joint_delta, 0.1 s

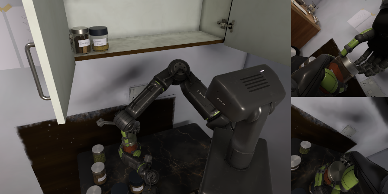R joints 130 14 -128 101 102 -92 140, 464 -149 351, -2 -4 -100, 35 -94 4, 64, tips 15 8 124, 21 87 125, 3 87 126, -13 80 122, -28 83 109. L joints 34 7 -72 103 -42 -52 162, 468 -173 289, 42 -91 1, -91 -42 2, 51, tips 17 -13 123, 20 -80 124, 3 -76 126, -13 -79 122, -29 -96 107. Torso joints 463. Camera 102 461 1000, 35 -78 -51, -91 -41 0

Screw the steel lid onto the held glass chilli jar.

R497494500489511492511485t508546487i499473496m500487498r501497500l500500500 L497497499500493493498485t501456487i500523496m501515496r501506499l501502501
